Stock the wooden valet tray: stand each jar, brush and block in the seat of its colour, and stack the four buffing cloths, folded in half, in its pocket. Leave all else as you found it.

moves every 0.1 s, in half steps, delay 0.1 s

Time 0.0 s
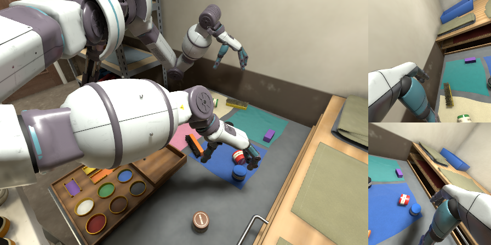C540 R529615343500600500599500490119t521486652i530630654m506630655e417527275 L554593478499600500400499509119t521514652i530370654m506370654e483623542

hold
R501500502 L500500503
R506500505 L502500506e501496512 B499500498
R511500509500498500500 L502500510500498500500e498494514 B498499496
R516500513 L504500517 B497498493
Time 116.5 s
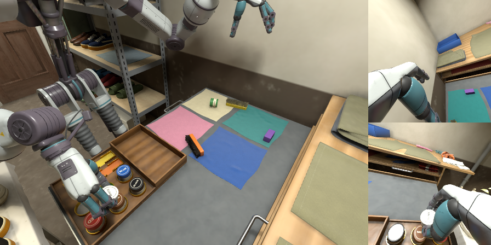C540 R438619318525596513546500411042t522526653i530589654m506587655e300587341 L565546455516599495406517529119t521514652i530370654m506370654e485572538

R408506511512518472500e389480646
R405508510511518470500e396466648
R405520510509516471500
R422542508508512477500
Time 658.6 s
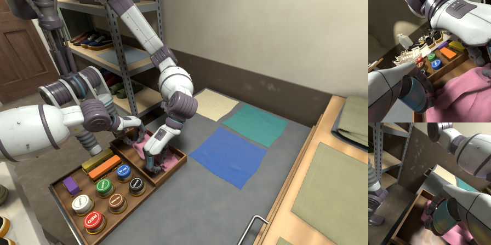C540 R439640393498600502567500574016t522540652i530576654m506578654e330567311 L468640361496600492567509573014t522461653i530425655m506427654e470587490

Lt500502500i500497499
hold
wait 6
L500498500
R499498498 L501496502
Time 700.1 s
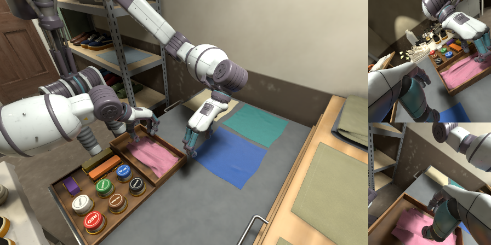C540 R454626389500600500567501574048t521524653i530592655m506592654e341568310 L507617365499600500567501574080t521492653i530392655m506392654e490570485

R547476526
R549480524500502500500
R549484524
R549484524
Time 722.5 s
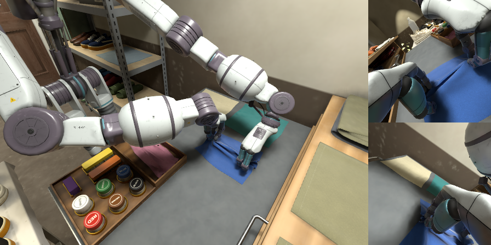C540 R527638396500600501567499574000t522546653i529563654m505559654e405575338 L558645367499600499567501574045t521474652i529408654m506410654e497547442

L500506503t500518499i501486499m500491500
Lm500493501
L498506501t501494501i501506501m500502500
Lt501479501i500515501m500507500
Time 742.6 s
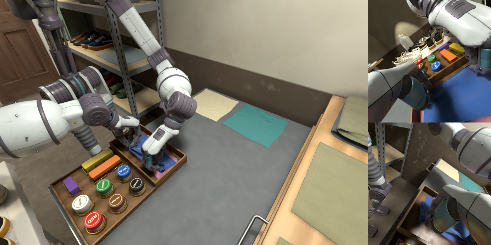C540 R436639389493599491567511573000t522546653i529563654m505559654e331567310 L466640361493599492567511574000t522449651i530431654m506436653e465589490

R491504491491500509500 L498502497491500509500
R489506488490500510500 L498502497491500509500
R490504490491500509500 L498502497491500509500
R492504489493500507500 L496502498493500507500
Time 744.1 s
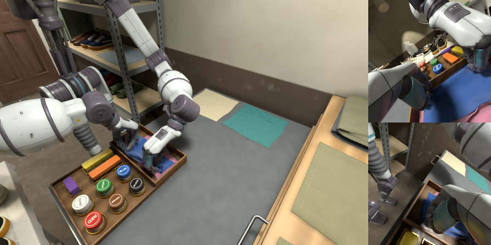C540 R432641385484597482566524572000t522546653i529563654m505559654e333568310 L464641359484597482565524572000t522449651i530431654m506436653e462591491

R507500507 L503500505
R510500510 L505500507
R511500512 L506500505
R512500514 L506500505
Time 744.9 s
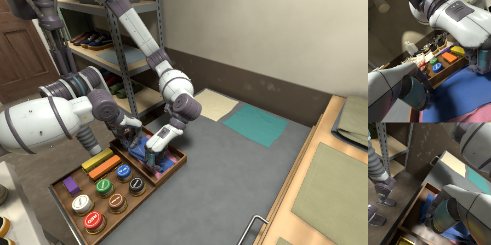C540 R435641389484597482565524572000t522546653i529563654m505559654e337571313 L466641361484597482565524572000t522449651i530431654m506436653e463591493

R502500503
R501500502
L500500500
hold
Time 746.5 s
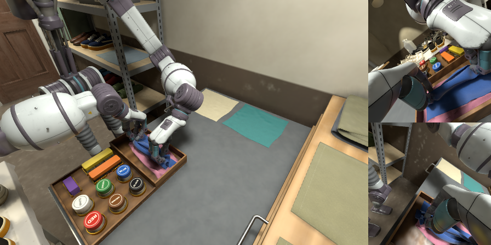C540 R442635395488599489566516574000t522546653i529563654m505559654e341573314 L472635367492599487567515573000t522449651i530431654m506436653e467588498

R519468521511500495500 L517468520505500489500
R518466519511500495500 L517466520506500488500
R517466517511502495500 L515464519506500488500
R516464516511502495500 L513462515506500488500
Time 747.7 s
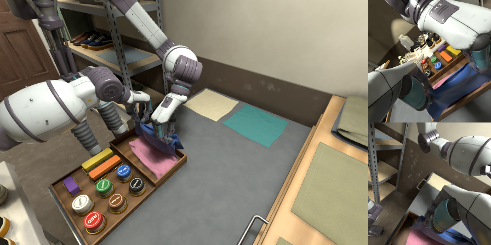C540 R449617403494600506567500574000t522546653i529563654m505559654e345572313 L478617375507599493568500574000t522449651i530431654m506436653e475582503

hold
hold
hold
hold
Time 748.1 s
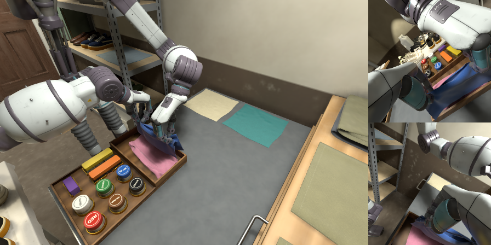C540 R449617403494600506567500574000t522546653i529563654m505559654e345572313 L478617375507599493568500574000t522449651i530431654m506436653e475582503

hold
hold
hold
hold
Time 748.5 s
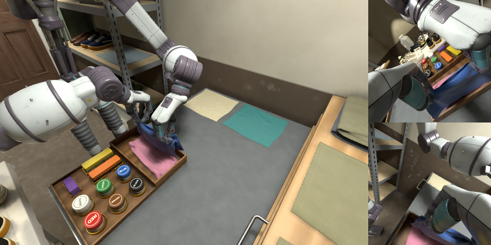C540 R449617403494600506567500574000t522546653i529563654m505559654e345572313 L478617375507599493568500574000t522449651i530431654m506436653e475582503

hold
hold
hold
R501496502 L501496502499500498500
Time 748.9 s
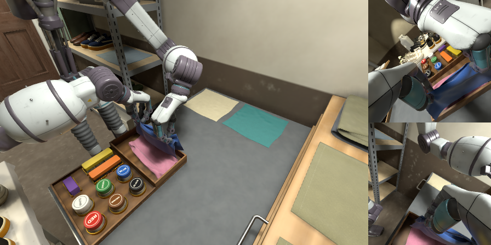C540 R449617403494600505567500574000t522546653i529563654m505559654e345572313 L478617375507599493568500574000t522449651i530431654m506436653e475582503

R501492502501500502500 L501490502
R505482504 L503482505498500497500
R506476505501500502500 L506476508498500497500
R515472514501500502500 L513474515498500497500
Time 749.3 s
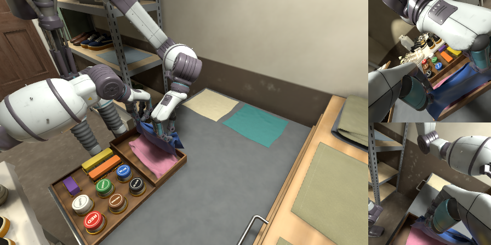C540 R449614404493600506567500574000t522546653i529563654m505559654e346572313 L479615375509599492567500574000t522449651i530431654m506436653e476581504

R520476522502500503500 L518474522498500497500
R528482529 L525484529498500497500
R529492531501500502500 L528492534
R530498533501500502500 L531498534499498498500
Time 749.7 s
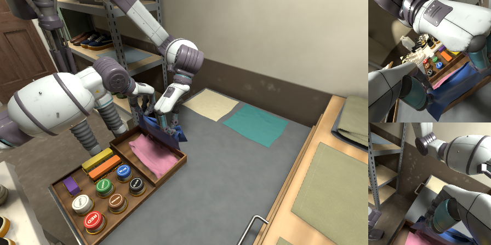C540 R453610408491599507567500574000t522546653i529563654m505559654e352574315 L483611380511599490567500574000t522449651i530431654m506436653e478579508

R530504533 L530502533
R530510533 L529510531
R528516529502500499500 L528516529
R519522521 L520522522
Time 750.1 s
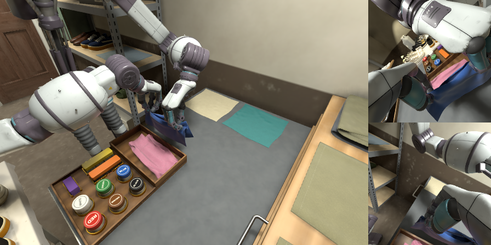C540 R459611415490599508567501574000t522546653i529563654m505559654e361578320 L489612386512599490567500574000t522449651i530431654m506436653e478577514

R511524512 L512526514
R505520507 L503522505
R502512503 L501514502
R500506500
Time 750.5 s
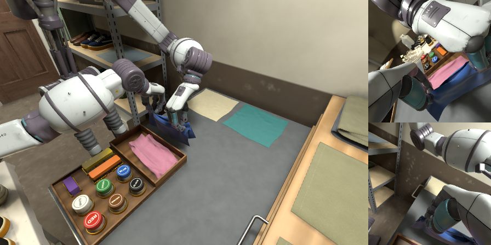C540 R462616417491599508567500574000t522546653i529563654m505559654e363580323 L491616389512599490567500574000t522449651i530431654m506436653e478576517

hold
hold
hold
R500500500
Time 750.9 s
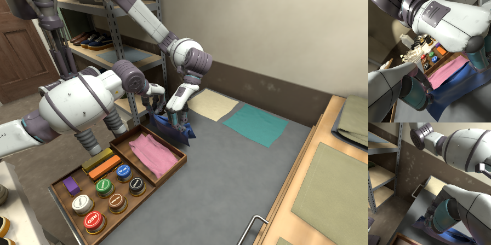C540 R462616417491599508567500574000t522546653i529563654m505559654e362580323 L491616389512599490567500574000t522449651i530431654m506436653e477576518

hold
hold
hold
hold
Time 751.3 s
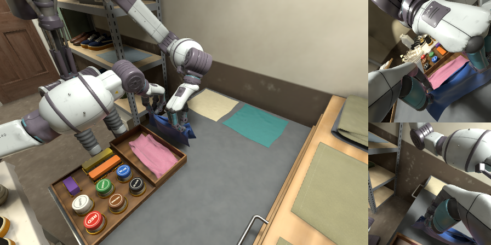C540 R462616417491599508567500574000t522546653i529563654m505559654e362580323 L491616389512599490567500574000t522449651i530431654m506436653e477576518

hold
hold
hold
hold
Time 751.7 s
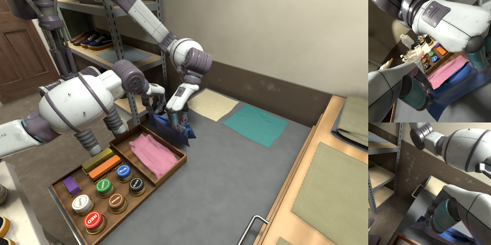C540 R462616417491599508567500574000t522546653i529563654m505559654e362580323 L491616389512599490567500574000t522449651i530431654m506436653e477576518

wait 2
R498502497 L499502498
R495504493 L497506495
R489510488 L490510490
R484514484 L484514484
R481518479 L481518479
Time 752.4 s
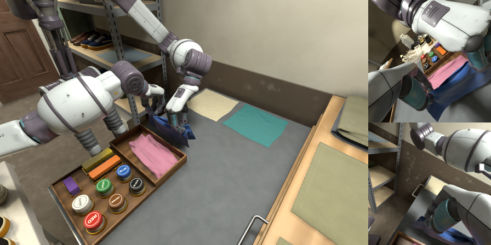C540 R461617416491599508567500574000t522546653i529563654m505559654e361580323 L490617388512599490567500574000t522449651i530431654m506436653e477577517

R478520476 L478520476500502500500
R477522474 L477522474501502502500
R476524473497500500500 L477522474
R476522476 L479522473502500503500
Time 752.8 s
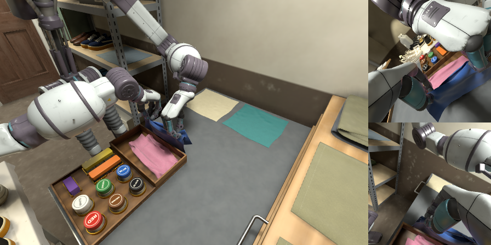C540 R456621412491599508567500574000t522546653i529563654m505559654e355578320 L486621384511599490568500574000t522449651i530431654m506436653e475579513

R476522476498500497500 L477520474502500503500
R476524476498500497500 L477522474503500505500
R476526476497500495500 L478524476503500505500
R477524477495500496500 L480524475503500505500
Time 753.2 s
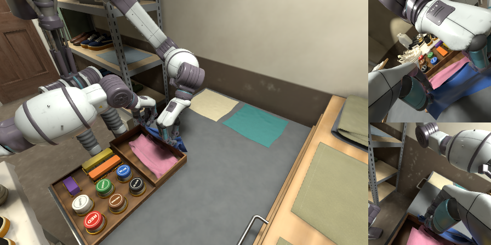C540 R452625407493600506567500574000t522546653i529563654m505559654e347576317 L482626379509599492568500574000t522449651i530431654m506436653e474582507

R477524474495500496500 L480524475503500505500e485516469
R478524476496500498500 L478524476503500505500
R477524477494500499500 L478524476502500506500
R476522476493500500500 L480522475502500506500
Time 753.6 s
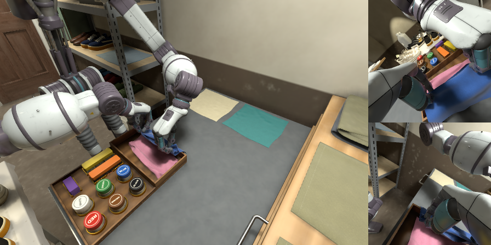C540 R447631402495600503567501574000t522546653i529563654m505559654e341574315 L477631374505600495568501574000t522449651i530431654m506436653e471585501

R476522476493500500500 L480522475500500507500
R476522476493500500500 L477520474500500507500
R476518476493500500500 L477518474499500508500
R474516474491500501500 L476516473497500507500
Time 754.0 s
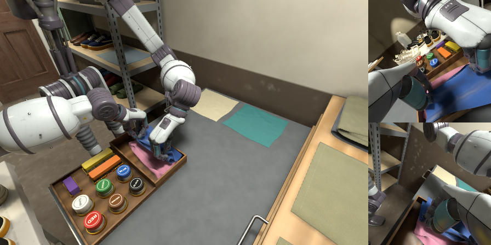C540 R442635397495600499567504574000t522546653i529563654m505559654e336571313 L473635369500600495567503574000t522449651i530431654m506436653e469587496

R475514471492500503500 L477516474497500507500
R477512474494500502500 L477512474497500507500
R481508479495500503500 L483510480496500505500
R485506486 L487506485
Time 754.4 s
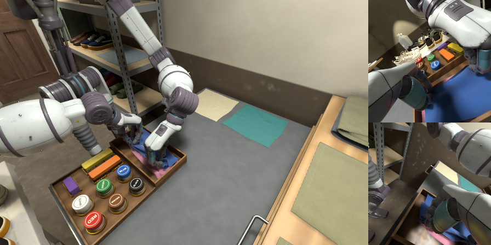C540 R438638391494600494567508574000t522546653i529563654m505559654e331568311 L468638363495600494567508574000t522449651i530431654m506436653e467589491

R491504491 L491504491497500502500
R495502496
hold
hold
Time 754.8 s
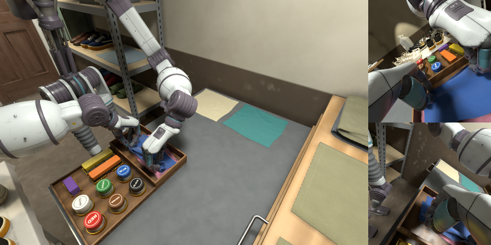C540 R435639389493599492567510574000t522546653i529563654m505559654e330567310 L466639361493599492567511573000t522449651i530431654m506436653e465589490

L500500500
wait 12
R501500502498500501500
R502502503 L501500502
R505504504497500502500 L502502503498500501500
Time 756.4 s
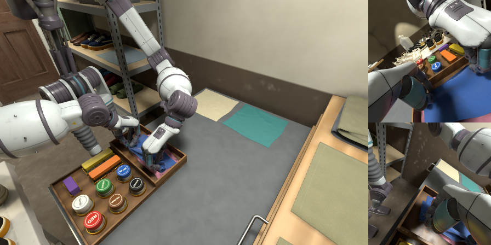C540 R435639389493599492567511574000t522546653i529563654m505559654e330567310 L466639361493599492567511573000t522449651i530431654m506436653e465589490

R506506505496500505500 L503504505
R510506510495500506500 L506506505497500502500
R511506512493500505500 L506504505498500504500
R511504512495500503500 L507504507496500505500
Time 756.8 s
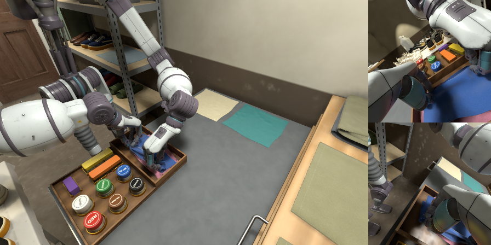C540 R437640390490599489566515573000t522546653i529563654m505559654e333569312 L467640362492599490567513573000t522449651i530431654m506436653e465590491

R511502512495500503500 L509502509
R512502511 L507502510497500502500
R514502512497500502500 L506502508497500502500
R510502510497500502500 L505502507
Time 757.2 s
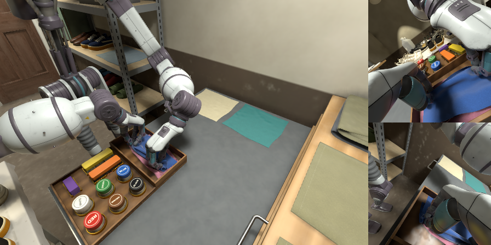C540 R439641393488598486566518573000t522546653i529563654m505559654e337572314 L468640363490599488567516573000t522449651i530431654m506436653e465590493

R508502511497500502500 L506502505498500501500
R506500508
R503500505
hold
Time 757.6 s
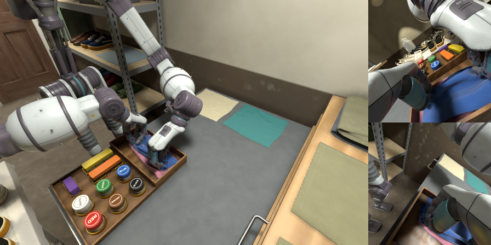C540 R440641394486598484566521572000t522546653i529563654m505559654e341575316 L469640364489599487566517573000t522449651i530431654m506436653e465590494

hold
L501500502
hold
hold
hold
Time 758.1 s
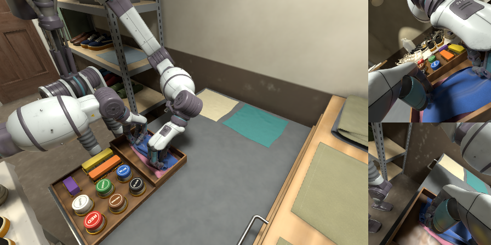C540 R440641394486598484566521572000t522546653i529563654m505559654e341575316 L469640364489599487566517573000t522449651i530431654m506436653e465590494

Rt502518493i500488495m501496497 Lt501488495i499511496m500503498
Rt501507497i500500498m501506499 Lt500499499i499502499m499495500
Rt500494500i500510500m501512501 Lt499511502i499492501m499487501
Rt499489501i500516501m500518501 Lt499516503i500489501m500486501
Rt499486502i500517501m500515501 Lt499516502i500489501m500488501
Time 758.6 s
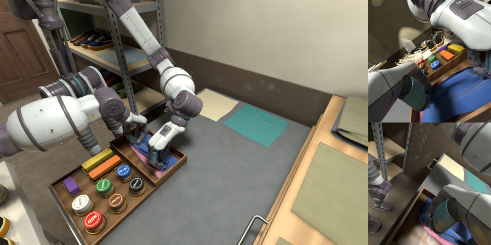C540 R440641394486598484566521572000t522547652i530567654m506565653e341575316 L469640364489599487566517573000t522451651i530429654m506431653e465590494

Rt500492501i500510500m500511500 Lt500508501
Rt500498500i500503499 Lt500502500i500499500
Ri500499500
Rm500500501
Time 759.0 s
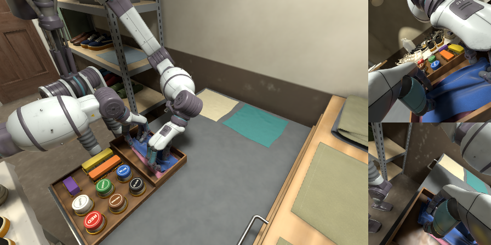C540 R440641394486598484566521572026t521535653i530581654m506581654e341575316 L469640364489599487566517573026t521465653i530419655m506420654e465590494

hold
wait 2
R500498500 L499498498
R499494498502500499500 L499494498
R498486497503500498500 L499486498503500498500
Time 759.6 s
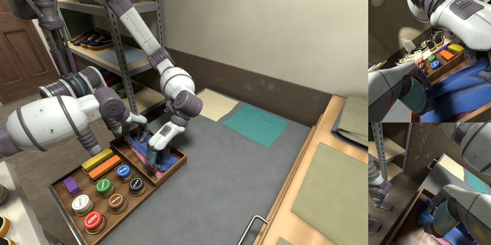C540 R440641394486598484566521572025t521535653i530580655m506580655e341575316 L469640364489599487566517573025t521465653i530420655m506419654e465590494

R497478495507500495500 L499476498505500497500
R498468497508500494500 L499468498505500494500
R500462497510500493500 L503464500507500493500
R506460501510500493500 L508460501507500493500
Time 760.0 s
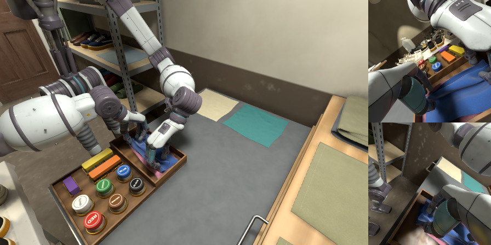C540 R440637394489599488566516573025t521535653i530580655m506580655e338572314 L469636364491599490567513573025t521465653i530420655m506419654e467589493

R511462505511500495500 L513458505507500493500
R514462510511500495500 L515462507507500493500
R517462510511500495500 L519462509506500491500
R517464510509500496500 L517464507504500492500
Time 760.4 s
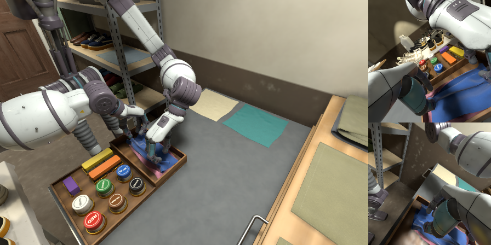C540 R442629395494600495567508574025t521535653i530580655m506580655e337570312 L471628365497600495567506574025t521465653i530420655m506419654e471586493

R517468510509500496500 L514470510504500495500
R511476509508502497500 L512476506502500496500
R506484505 L510484503502500496500
R504492502502500499500 L504492502
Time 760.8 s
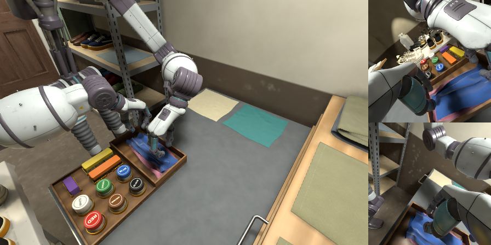C540 R445622397496600501567501574025t521535653i530580655m506580655e338569311 L475622367502600497567501574025t521465653i530420655m506419654e474583493

R503496500
hold
hold
R498502501t500503500i500496500m500496500 Lt500496500i500503500m500503500
R498506501502500499500t500507500i500494500m500494500 L503504500t500494500i500505500m500505500
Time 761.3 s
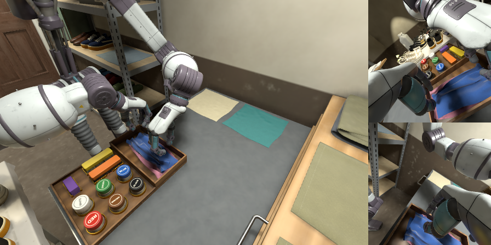C540 R446621398497600502567501574025t521535653i530580655m506580655e339569311 L475621367503600498567500574025t521465653i530420655m506419654e475583493

R497510502t500505500i500494500m500494500 L504510502i500505500m500505500
R495514503500500497500t500504500i500494500m500494500 L506516505501500502500t500495500i500505500m500505500
R493518505499500496500t500504500i500495500 L507520507t500496500i500505500m500505500
R492522506501500494500t500504500m500497499 L510524508501500502500t500498500i500502500m500501500
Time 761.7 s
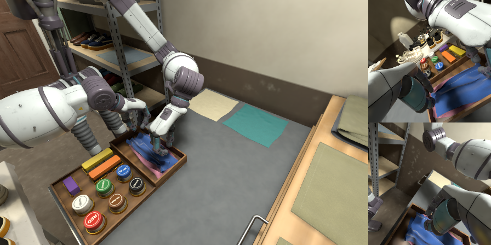C540 R445623398498600503567499574011t521541653i530573655m506573655e337570311 L476623368502600498567500574012t521458653i530426655m506426654e475583494

R492522506t500502499i500497499m500498499 L509526506501500502500t500495498i500504498m500502499
R492524506502500496500t500506498i500495498m500497499 L509526506504500502500t500499500i500502500m500501500
R493524505t500501500i500501500m499500500 L509526506t500498500i500502500m500501500
R493526505501500494500 L509526506t501492498i500505499m500503499
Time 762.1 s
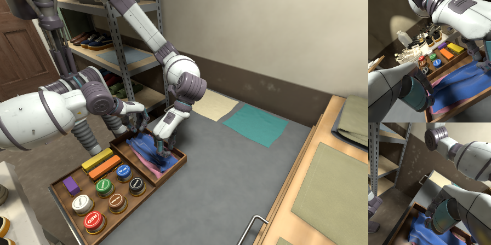C540 R444628400501600504567497574002t522547652i530568654m506570654e334570313 L478628370501600500567500574006t522455653i530429654m506428654e474583494

R495524506i500503501m500501500 L505526504t502484495i500511496m500506498
R493524505 L502526503t500501500i500499500m500500501
R497524502 L500528500500500500500t499506502
R500526500 L500528500i500496501m500497501
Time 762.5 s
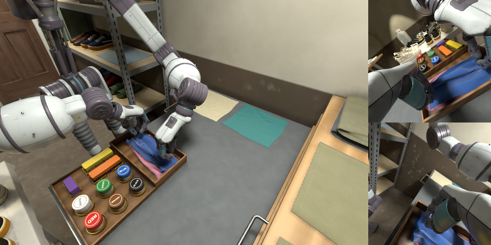C540 R443633400503600504567495574005t522545653i530571655m506570654e332571314 L479634370500600500567500574000t522450651i530432653m506431654e474584494

R500526500 L497524495500500503500i500498501
R499526498 L491520491497500502500
R495522496 L485510486493500505500
R491518491498500501500 L483506483493500505500
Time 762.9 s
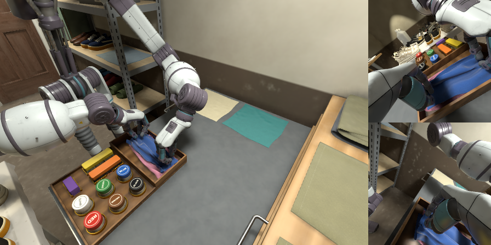C540 R443638400503600504567495574005t522545653i530571655m506570654e331572315 L478638369499600499567502574005t521454653i530429655m506429654e472585494

R488510486 L483500480495500506500
R486504483497500502500 L483500480495500506500
R483500480497500502500 L482500481492500506500
R485500481497500502500 L482500481492500506500
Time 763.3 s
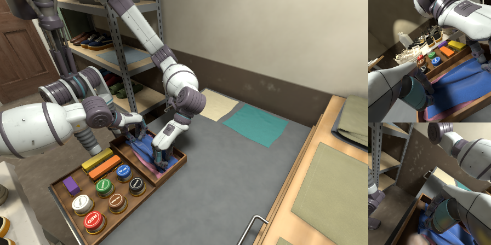C540 R440640397502600502567497574005t522545653i530571655m506570654e329571314 L474638365494600495567508574005t521454653i530429655m506429654e470587492

R486500483497500502500 L484500484493500505500
R488500486497500502500 L488500486495500503500
R491500491 L490502490497500502500
R495500496 L494500492
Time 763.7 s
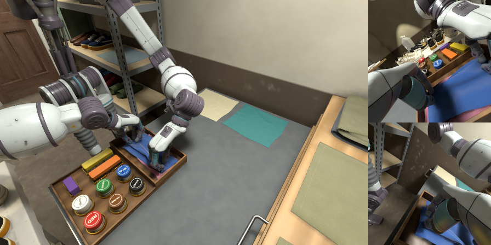C540 R437640394501600500567499574005t522545653i530571655m506570654e327568312 L471638362491599490567513573005t521454653i530429655m506429654e468588490

L498500497498500501500
hold
R500500500
hold
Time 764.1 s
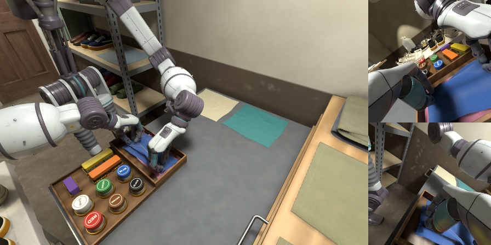C540 R437640394500600500567500574005t522545653i530571655m506570654e327568312 L471638361491599489567514573005t521454653i530429655m506429654e467588490

hold
R499500498500500503500 L499500498
R498500497
R495500493498500501500 L498500497498500501500
R491502491498500501500 L495500496498500504500
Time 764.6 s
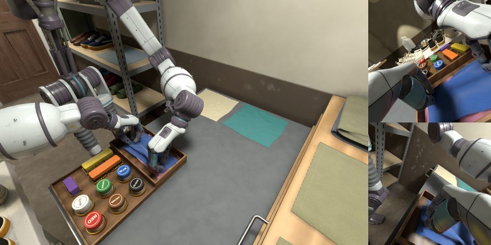C540 R436640393499600500567501574005t522545653i530571655m506570654e327568312 L470638361491599489567514573005t521454653i530429655m506429654e467588490

R489502488497500502500 L493502493498500504500
R489500488495500503500 L491502491497500502500
R489500488 L491500491497500502500
R490500490498500504500 L493500493497500502500
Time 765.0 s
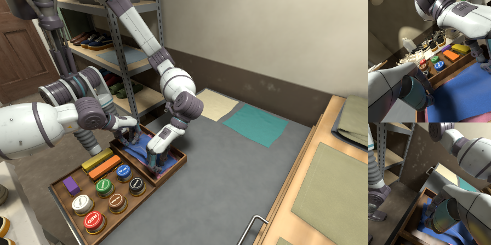C540 R434640391498600497567503574005t522545653i530571655m506570654e326566311 L469639359489599487566517573005t521454653i530429655m506429654e466589489

R491502491 L497500495497500502500
R497500495
L499500498
hold
